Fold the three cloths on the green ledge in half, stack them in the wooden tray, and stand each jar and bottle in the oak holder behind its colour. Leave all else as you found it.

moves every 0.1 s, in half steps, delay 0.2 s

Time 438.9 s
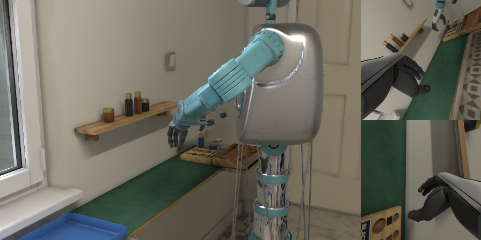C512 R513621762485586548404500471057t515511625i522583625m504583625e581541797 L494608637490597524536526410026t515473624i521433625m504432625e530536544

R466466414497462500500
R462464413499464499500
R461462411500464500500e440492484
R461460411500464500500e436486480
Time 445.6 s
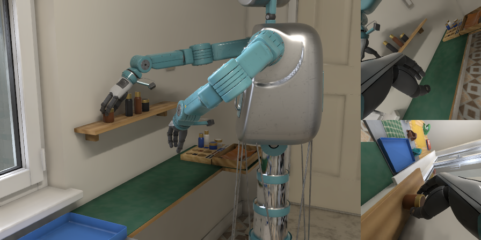C512 R430581669454587520460500408037t516521624i521572625m504574626e521530719 L494608637490597524536526410026t515473624i521433625m504432625e530536544

Rt500509499
hold
hold
R500490500499500499500
R504478499
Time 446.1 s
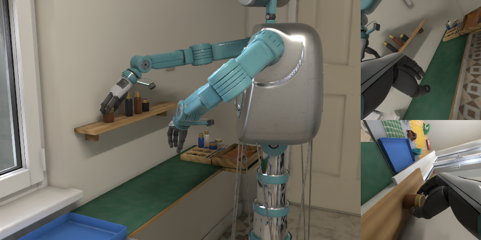C512 R430581669454587520460500408037t515521624i521572625m504574625e521530719 L494608637490597524536526410026t515473624i521433625m504432625e530536544

R515474493497502500500
R531476485
R551484479t500510498i500494499m500495499e496480550
R566494475t500512498i500493499e499480552
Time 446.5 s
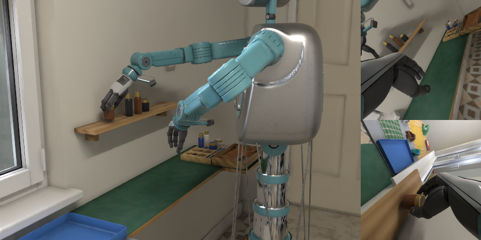C512 R432577668454587519460499408037t515521625i521572625m504574625e520528724 L494608637490597524536526410026t515473624i521433625m504432625e530536544

R583510478t500513497i500492498e504500557
R593520485m500494498e509520559
R593530499e514530558
R586538514e516530558
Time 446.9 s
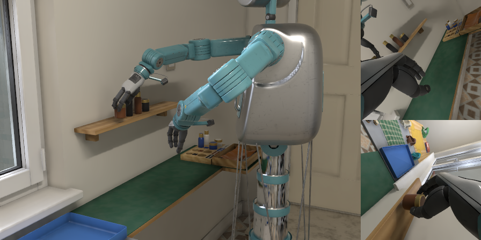C512 R447577663454587519460499409037t515521624i522572625m504574626e520527736 L494608637490597524536526410026t515473624i521433625m504432625e531536544

R576542540499502499500e521530565
R565542560499506499500e527528573
R553540574500508497500
R548538580501506499500
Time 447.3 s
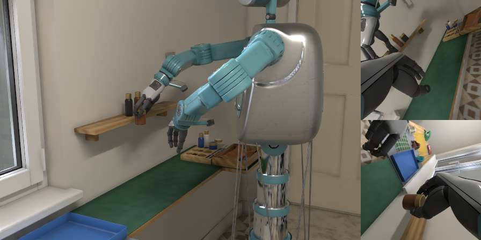C512 R465584669454587519458498409037t515521624i522571625m504573625e525534750 L494608637490597524536526410026t515473624i521433625m504432625e530536544

R545536583500506500500
R544534584500508500500
R542534586501510499500
R542534586501510499500e555510564
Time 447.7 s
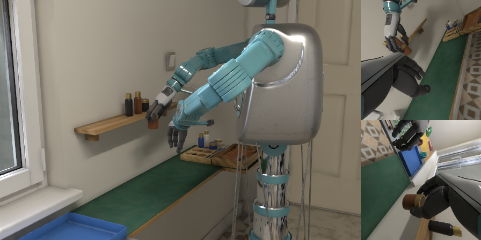C512 R475592686455587521454498411037t515521624i522571625m504573625e535539766 L494608637490597524536526410026t515473624i521433625m504432625e531536544

R541532584500510500500
R544532584500512500500
R548532583501514499500
R548532580501516499500
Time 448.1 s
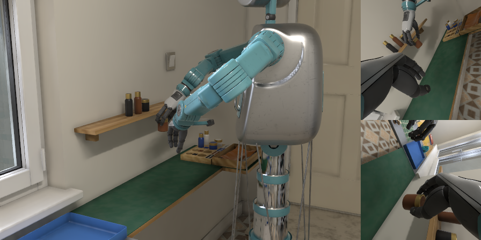C512 R484599705457587524447498415037t515521624i522571625m504573625e548542780 L494608637490597524536526410026t515473624i521433625m504432625e530536544

R546530581500518500500
R546528584500522500500e573502540
R546528584500526500500e570498534
R546528581501526499500
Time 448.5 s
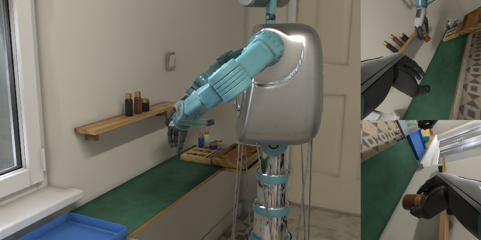C512 R494606723461587530437498422037t515521624i522571625m504573625e563544790 L494608637490597524535526410026t515473624i521433625m504432625e530536544

R545526583501528499500
R544526584500532500500
R544528584500534500500
R544528584500534500500
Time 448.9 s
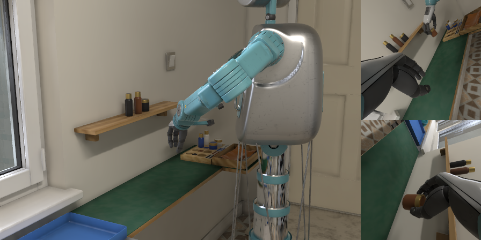C512 R504612741468587537423498437037t515521624i522571625m504573625e578543795 L494608637490597524536526410026t515473624i521433625m504432625e530536544

R542530583501534501500
R539530580503534500500
R536530577501536499500e526490505
R535532573500536500500
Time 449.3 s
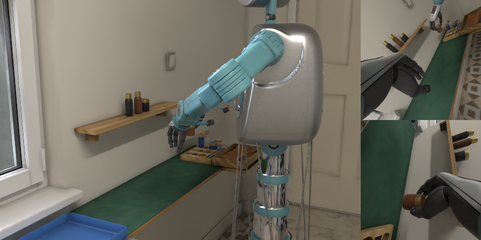C512 R514618759478587544409498458037t515521624i522571625m504573625e589542798 L494608637490597524536526410026t515473624i521433625m504432625e530536544

R531532569500536500500
R529532562500536500500
R525530558500536500500
R522530555501534499500
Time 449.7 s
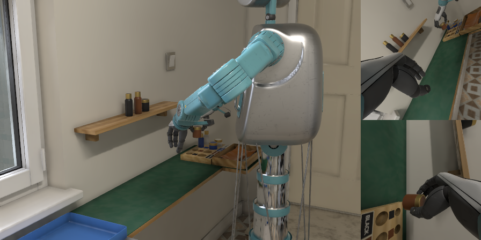C512 R521625775491587548401498484037t515521624i522571625m504573625e593541798 L494608637490597524536526410026t515473624i521433625m504432625e531536544

R522530552501534499500
R522532552501536501500
R523536553501536501500
R522538555500534500500
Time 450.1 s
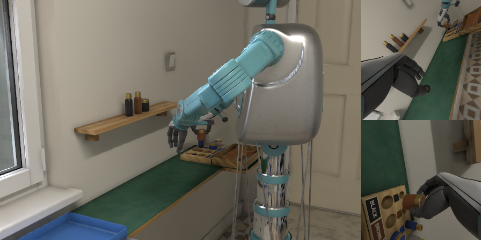C512 R527632787504587549400499510037t515521624i522571625m504573625e593544797 L494608637490597524536526410026t515473624i521433625m504432625e530536544

R520536548500532500500
R519534541500526500500
R515536531501518499500e487514493
R509540523500510500500e483516492
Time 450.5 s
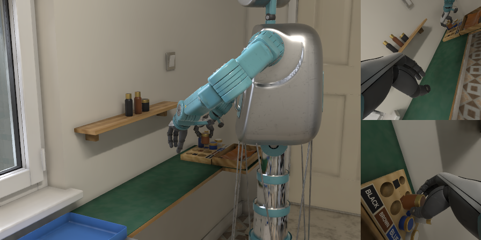C512 R532640797515587547406498534037t515521624i522571625m504573625e592547796 L494608637490597524536526410026t515473624i521433625m504432625e531536544

R504534513
R501526504
R501514501
hold
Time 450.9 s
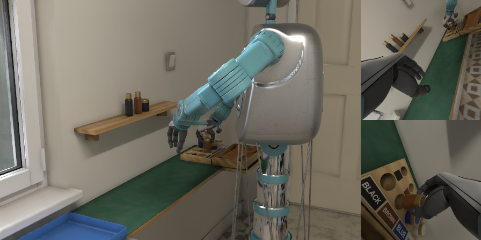C512 R533647802518587546408498540037t515521624i522571625m504573625e589551794 L494608637490597524536526410026t515473624i521433625m504432625e530536544

hold
hold
R500500497
R501502496499500499500
R500504494
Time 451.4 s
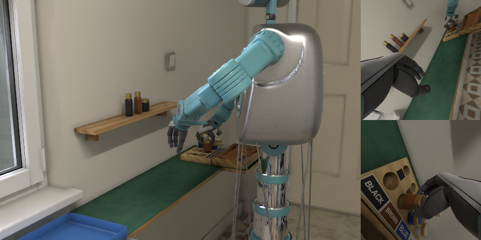C512 R533649802518587546408498540037t515521624i522571625m504573625e589551794 L494608637490597524536526410026t515473624i521433625m504432625e530536544

R501506496500500497500
R500508497
R501508499
R500508500
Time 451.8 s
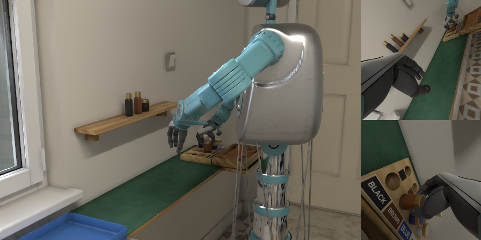C512 R534650801520587545408500540037t515521624i522571625m504573625e588552793 L494608637490597524536526410026t515473624i521433625m504432625e530536544

R500508500
R500508500
R500508500
R500510500
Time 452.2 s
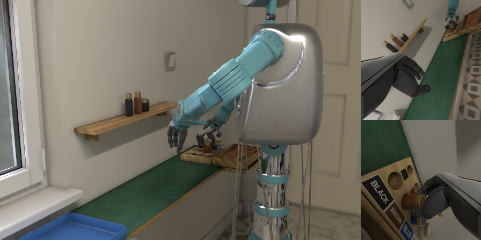C512 R534652801520587545408500540037t515521624i522571625m504573625e588553793 L494608637490597524536526410026t515473624i521433625m504432625e530536544

R500510500
R500510500
R499512499
R499512499
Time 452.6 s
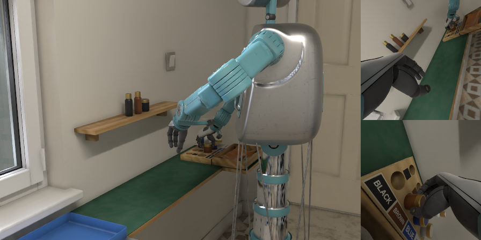C512 R534654801520587545408500540037t515521624i522571625m504573625e587555792 L494608637490597524536526410026t515473624i521433625m504432625e530536544

R500510500
R500506500
R500500500
Rt502513498i499493499m501495499
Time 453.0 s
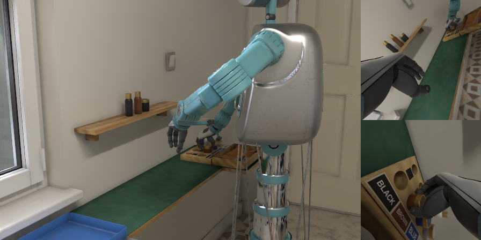C512 R534656801520587546408500540037t515520624i522571625m504573625e587556791 L494608637490597524536526410026t515473624i521433625m504432625e530536544

hold
hold
hold
hold
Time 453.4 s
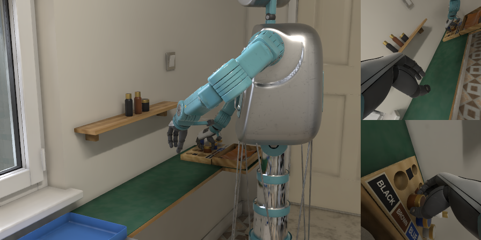C512 R534656801520587545408500540037t516521624i521571625m504573625e587556791 L494608637490597524536526410026t515473624i521433625m504432625e530536544

Rt501512498i500493499m500495499
Rt500505499i500497499m500498499
Rt500499500i500501500m500501500
hold
Rt500498500i500502500m500502500
Rt500498500i500502500m500502500
Rt500496500i500504500m500504500
Rt500493500i500508500m500507500
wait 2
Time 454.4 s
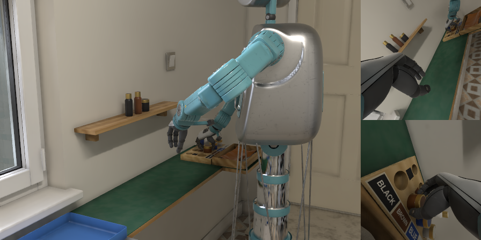C512 R534656801520587545408500540047t515515624i521577625m504579625e587556791 L494608637490597524536526410026t515473624i521433625m504432625e530536544

Ri500502500
Ri500501500
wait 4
R501490499
R501478499
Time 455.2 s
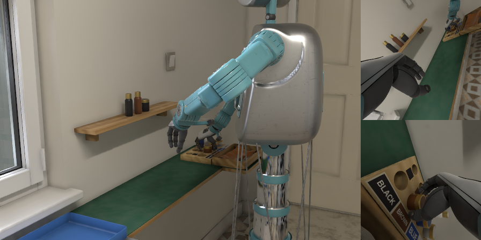C512 R534656801520587545408500540056t515511624i521582625m504582625e587556791 L494608637490597524536526410026t515473624i521433625m504432625e530536544

R501466501
R499458499
R494448489496500501500
R487444473492500503500
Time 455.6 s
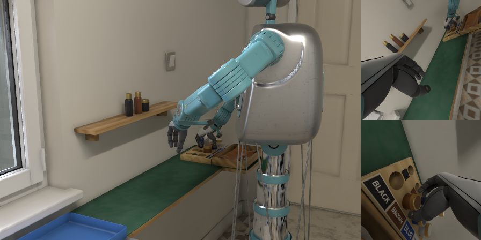C512 R534649800520587545408500540056t515511624i521582625m504582625e589552794 L494608637490597524536526410026t515473624i521433625m504432625e530536544

R481448451489498503500
R474454432487498504500
R469458425489496506500
R469462423490496504500
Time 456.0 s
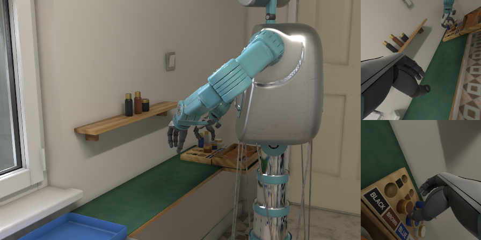C512 R530638790517591539408500539056t515511624i521582625m504582625e591547796 L494608637490597524536526410026t515473624i521433625m504432625e530536544

R466460423493494502500e472506495
R466460423496492501500e462510491
R468462421500490500500
R466462420500490500500
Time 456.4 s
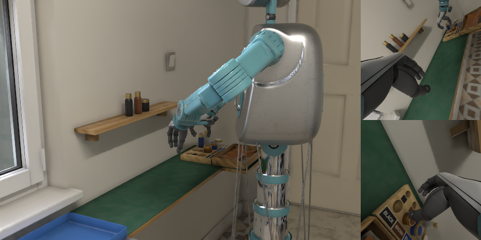C512 R523630774513593535406500534056t515511624i521582625m504582625e585549795 L494608637490597524536526410026t515473624i521433625m504432625e530536544

R466462420500488500500
R465464421500486500500
R465464421500484500500e446516475
R464462423500484500500e442512471
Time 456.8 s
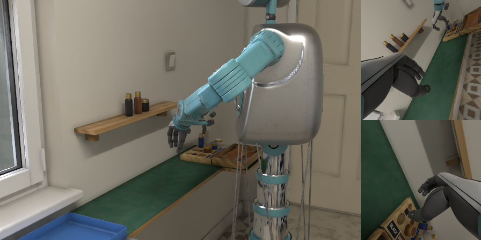C512 R516622757510593536403500526056t515511624i521582625m504582625e576554790 L494608637490597524536526410026t515473624i521433625m504432625e530536544

R462458424500484500500e442510468
R464456426500484500500e443508467
R464452428500484500500e443504467
R464448431500484500500e443498467
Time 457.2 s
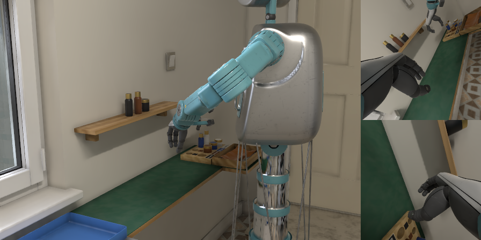C512 R508613740505593537401500514056t515511624i521582625m504582625e563556784 L494608637490597524536526410026t515473624i521433625m504432625e530536544

R464446434500482500500
R462444435500482500500
R462440438500484500500
R462436441500486500500
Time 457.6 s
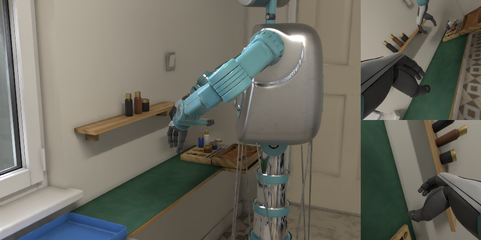C512 R500601726501593538400500501056t515511624i521582625m504582625e551555776 L494608637490597524536526410026t515473624i521433625m504432625e530536544

R461434445500490500500
R461432448499494501500e446468458
R463430452
R464428454500502500500
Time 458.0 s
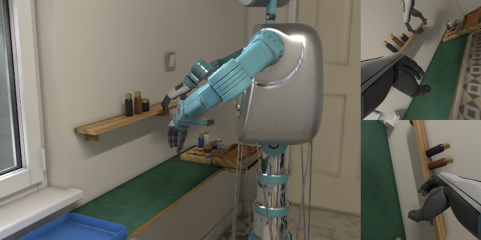C512 R492587714497593537400500493056t515511624i521582625m504582625e540550767 L494608637490597524536526410026t515473624i521433625m504432625e530536544

R464426457499504499500
R461424460500506500500e451434455
R456424468e456404468
R447428480500504500500e467398474
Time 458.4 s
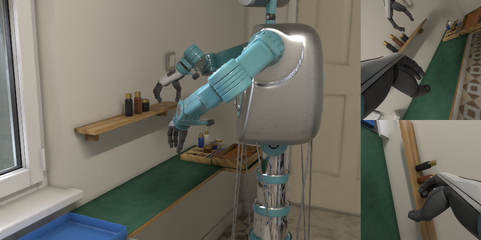C512 R484572705499593537400500496056t515511624i521582625m504582625e529540757 L494608637490597524536526410026t515473624i521433625m504432625e530536544

R433442497e480412480
R424456510e488432486
R424474515499500501500e494462489
R430488515
